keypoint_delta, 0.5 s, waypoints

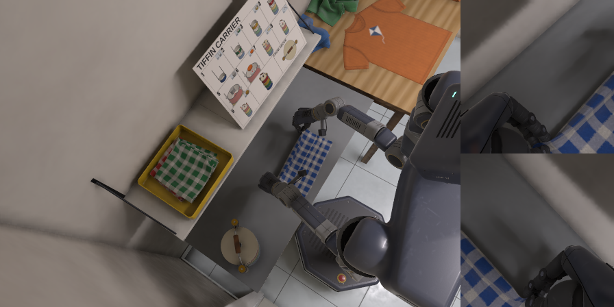R 129 1427 622, -2 100 -5, -97 0 25, 0, tips 15 39 126, 25 49 125, 7 51 126, -10 43 56, -22 42 51. L -6 1431 376, 4 100 5, 71 0 -70, 0, tips 16 -36 124, 25 -49 125, 6 -50 125, -10 -43 56, -22 -42 51. Base. Camera 1484, -12 93 34, 99 13 0

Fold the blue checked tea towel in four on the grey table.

R512443498486501501486499501t502523491i496491497m498491495r500500500l500500500 L496445499496500511498499512t501482493i497509496m499507496r500500500l500500500 B500500500
